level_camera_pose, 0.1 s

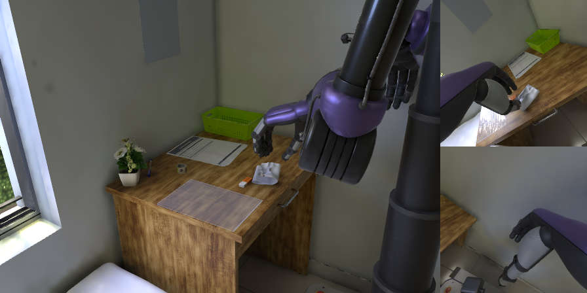R 547 429 1271, 0 100 0, 52 0 86, 118, tips 16 -21 214, 37 123 219, 7 123 219, -22 124 213, -48 128 191. L 201 573 1211, -11 99 10, 82 15 -56, 41, tips 26 -64 218, 37 -133 219, 7 -129 219, -22 -133 213, -48 -138 191. Camera 1445, -1 41 91, 100 2 0
R637607568500600500552500586118t500500500i500500500m500500500r500500500l500500500 L550643553489599510582515444041t500500500i500500500m500500500r500500500l500500500

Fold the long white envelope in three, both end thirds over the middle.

Ri500501500 L550645554485598511582518446040t500503500i500505500m500506500r500505500l500504500
